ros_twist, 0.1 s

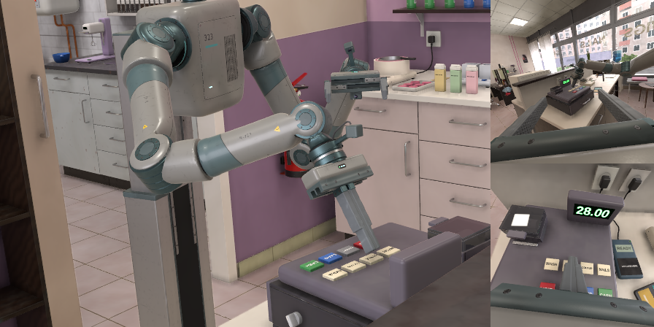R 770 -513 169, 53 -20 -83, -36 -93 0, 0. L 508 30 332, 42 -90 -7, -91 -42 0, 128. Camera 1315 -1749 708, -53 81 -26, 85 53 -8

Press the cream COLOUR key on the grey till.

right_twist: {linear: {x: -0.040, y: -0.101, z: 0.002}, angular: {x: 0.00, y: 0.00, z: 0.00}}
right_gripper: {position: 0.000}
left_twist: {linear: {x: -0.004, y: 0.001, z: 0.002}, angular: {x: 0.00, y: 0.00, z: 0.00}}
left_gripper: {position: 0.128}
